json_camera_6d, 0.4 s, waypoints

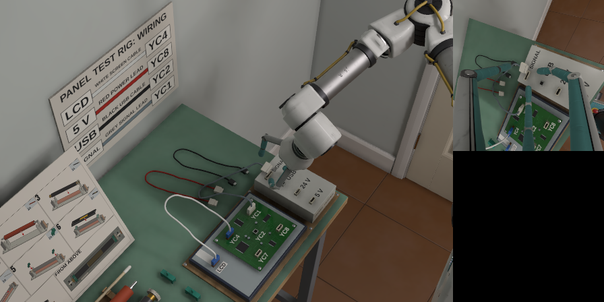R 123 47 1702, -25 27 93, 64 77 -5, 60, tips 0 -51 199, 25 14 199, -25 14 199. Base. Camera 1437, 0 -63 -78
{"arm": {"position": [0.123, 0.047, 1.702], "rotation": [0.725, -0.583, 0.367, 0.642, 0.765, -0.052], "gripper": 0.060, "thumb": [0.000, -0.051, 0.199], "index": [0.025, 0.014, 0.199], "middle": [-0.025, 0.014, 0.199]}, "base": [0.000, 0.000, 0.000]}

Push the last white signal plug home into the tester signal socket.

{"arm": {"position": [0.118, 0.041, 1.700], "rotation": [0.920, -0.358, 0.162, 0.378, 0.918, -0.119], "gripper": 0.060, "thumb": [0.000, -0.052, 0.200], "index": [0.025, 0.014, 0.199], "middle": [-0.025, 0.015, 0.199]}, "base": [0.000, 0.000, 0.000]}
